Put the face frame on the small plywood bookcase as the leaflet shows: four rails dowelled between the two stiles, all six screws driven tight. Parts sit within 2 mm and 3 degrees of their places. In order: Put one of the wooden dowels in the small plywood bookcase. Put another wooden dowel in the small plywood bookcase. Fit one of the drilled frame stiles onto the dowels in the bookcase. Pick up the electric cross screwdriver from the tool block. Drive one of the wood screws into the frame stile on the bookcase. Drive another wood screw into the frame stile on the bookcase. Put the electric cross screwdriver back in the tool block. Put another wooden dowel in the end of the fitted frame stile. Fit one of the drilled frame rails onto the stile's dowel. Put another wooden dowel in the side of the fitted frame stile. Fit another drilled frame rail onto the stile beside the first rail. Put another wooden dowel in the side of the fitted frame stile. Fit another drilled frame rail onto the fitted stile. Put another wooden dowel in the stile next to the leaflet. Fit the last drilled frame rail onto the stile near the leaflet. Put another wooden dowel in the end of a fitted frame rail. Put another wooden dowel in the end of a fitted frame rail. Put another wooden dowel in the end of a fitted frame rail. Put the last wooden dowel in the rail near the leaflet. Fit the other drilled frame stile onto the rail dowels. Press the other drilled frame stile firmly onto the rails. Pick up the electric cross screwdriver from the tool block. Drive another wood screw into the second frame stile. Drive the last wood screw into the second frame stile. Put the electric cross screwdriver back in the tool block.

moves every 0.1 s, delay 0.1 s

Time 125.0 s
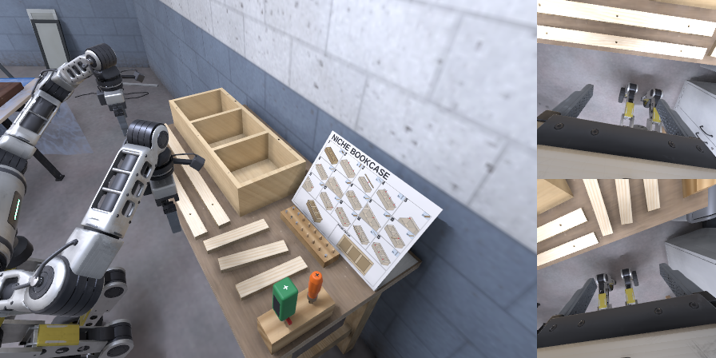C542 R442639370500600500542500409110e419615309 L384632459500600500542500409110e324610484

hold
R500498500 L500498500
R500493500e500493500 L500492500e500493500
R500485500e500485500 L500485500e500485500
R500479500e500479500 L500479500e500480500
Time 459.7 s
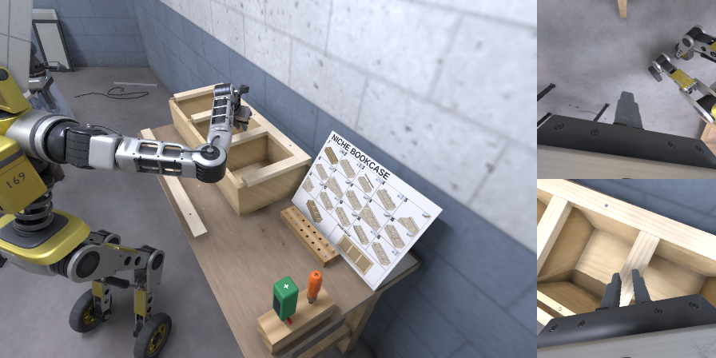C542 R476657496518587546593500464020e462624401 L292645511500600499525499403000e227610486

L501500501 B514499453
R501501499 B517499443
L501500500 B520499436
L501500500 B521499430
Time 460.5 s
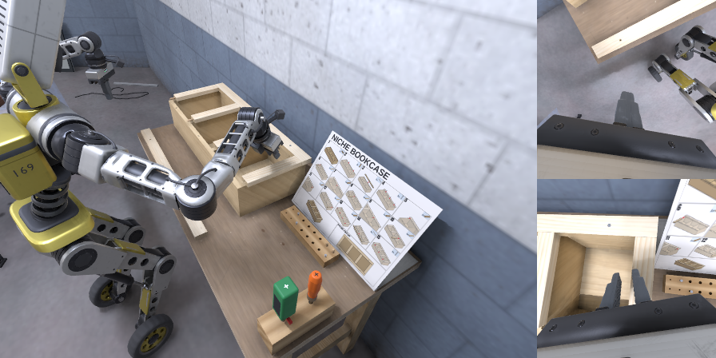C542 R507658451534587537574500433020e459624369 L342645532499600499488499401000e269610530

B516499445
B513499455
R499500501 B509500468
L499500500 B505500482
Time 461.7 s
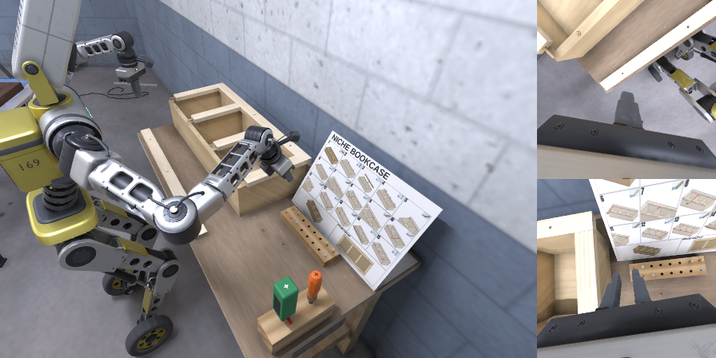C542 R517659425540587530561500421020e453624351 L366645536500600500470499405000e298610548

R521520475
R524523470
R525524468
R526524468
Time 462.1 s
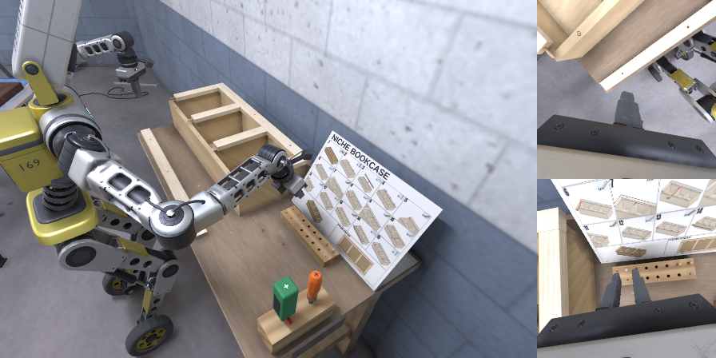C542 R525668414539587530561500421020e451625349 L366645536500600499470499405000e298610548

R526524469
R525525469
R525524468
R525523470
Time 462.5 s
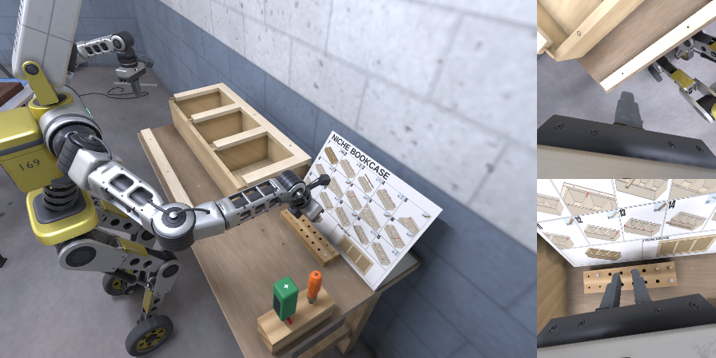C542 R537679400539587530561500421020e451627350 L366645536500600500470499405000e298610548

R523521473
R517516480
R511510487
R505505493
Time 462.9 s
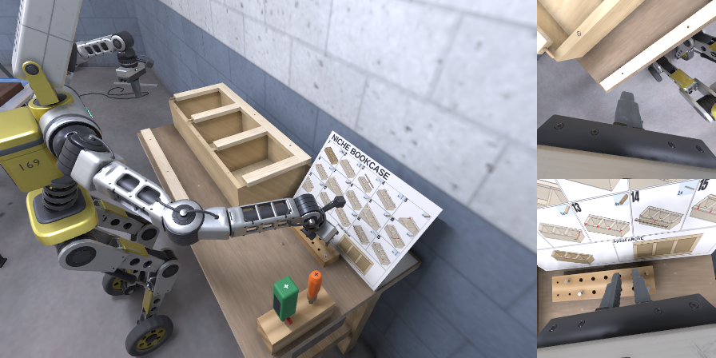C542 R545687390539587531561500421020e454631357 L366645536500600500470499405000e298610548

hold
hold
hold
R500504500
R500508500
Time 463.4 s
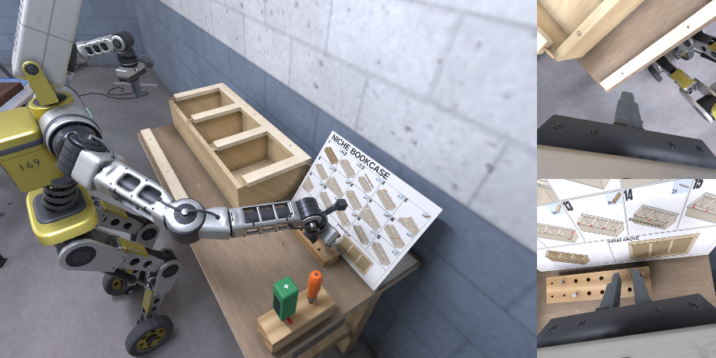C542 R546687389540587530561500421020e454632358 L366645536500600500470499405000e298610548

R500511500
R500513500
R500512500
R500510500
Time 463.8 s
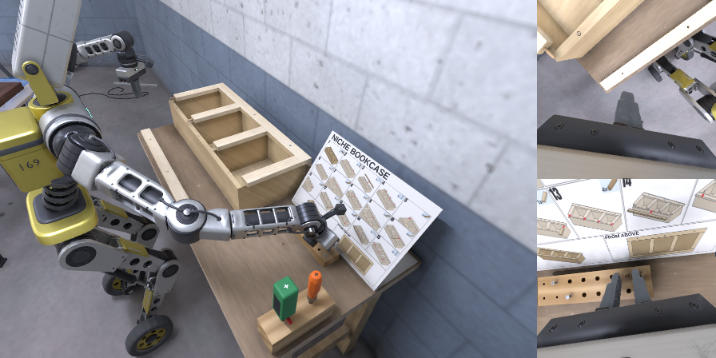C542 R546693389539587530561500421020e454634359 L366645536500600500470499405000e298610548

R500507500
R500505500
hold
hold
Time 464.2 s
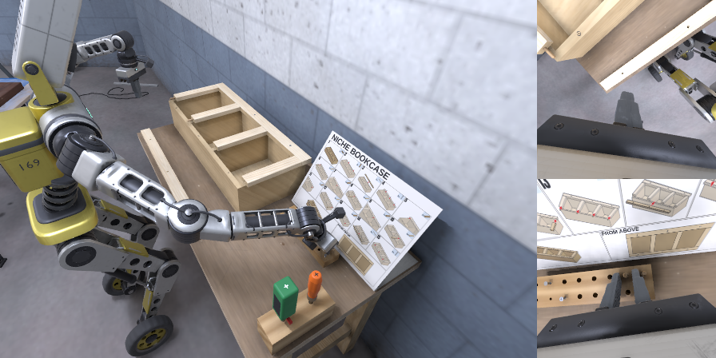C542 R546695389539587530561500421020e454635361 L366645536500600500470499405000e298610548

hold
R500500500500500500480
hold
hold
hold
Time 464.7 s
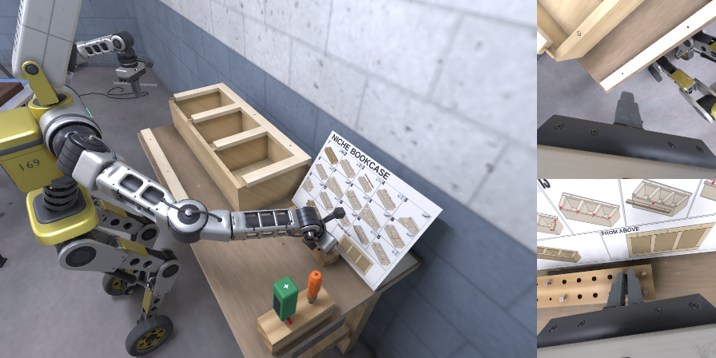C542 R546695389539587530561500421006e454635361 L366645536500600500470499405000e298610548

R500497500
R500493500
R500487500
R500480500
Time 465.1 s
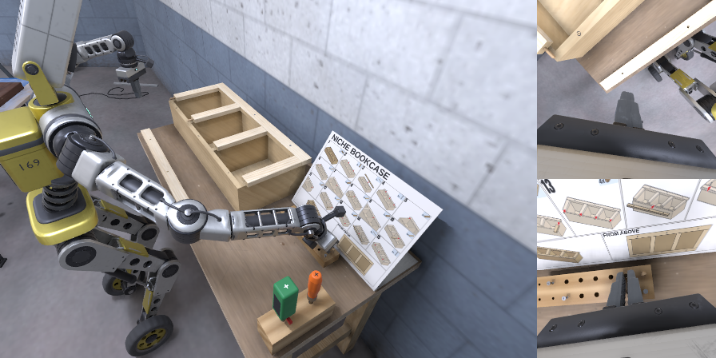C542 R546693389539587530561500421006e454635360 L366645536500600500470499405000e298610548

R498474501500498499500
R496471504499496498500e497486486
R491469509496491495500
R483467516494484491500
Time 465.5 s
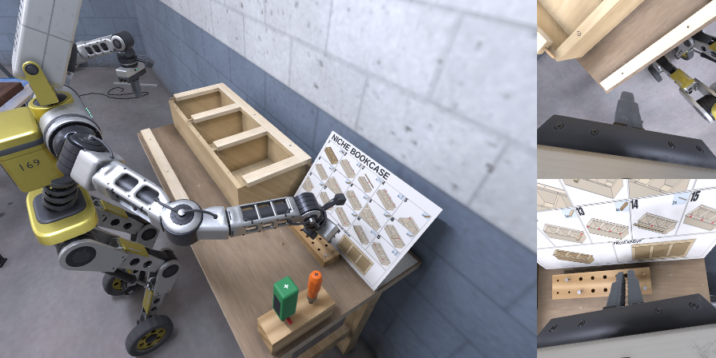C542 R544680391541586531566495425006e453629353 L366645536499600500470499405000e298610548

R477467520491479488500
R476465523490476487500
R474466525489475487500
R474467525489475486500
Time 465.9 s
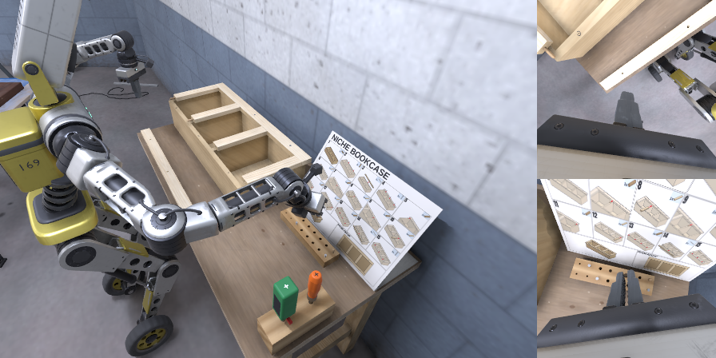C542 R535667399546583533582474450006e449623345 L366645536500600499470499405000e298610548

R472471527489476485500
R470479529488477485500
R468488531487477485500
R466494532487477485500
